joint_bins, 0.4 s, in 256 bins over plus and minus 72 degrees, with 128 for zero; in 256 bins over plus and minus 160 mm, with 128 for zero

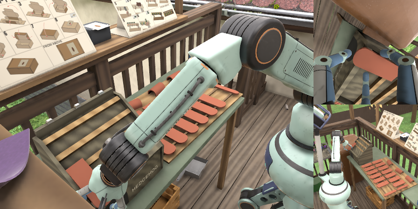R joints -51 46 74 -44 50 91, 490 449 161, 48 -11 -87, 85 -21 49, 77, tips 0 -47 146, 41 24 146, -40 24 146. Torso joints 275. Base. Camera 166 743 728, 36 -74 -57, -91 -40 -4

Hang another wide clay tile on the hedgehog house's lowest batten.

130 110 153 128 121 131 139 128 128 128 128 128 128 128 128 128 128 128 128 128
